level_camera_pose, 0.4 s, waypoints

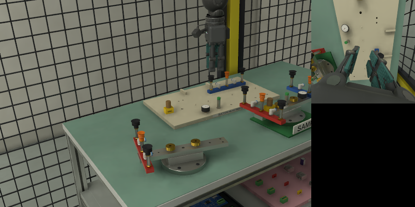R 184 418 1246, 0 100 0, -9 0 100, 32. Base. Camera 570, -3 41 91, 100 7 0
R546604562500600500491500600032 B500500500

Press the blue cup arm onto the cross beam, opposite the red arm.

R562615588500600501457499590032
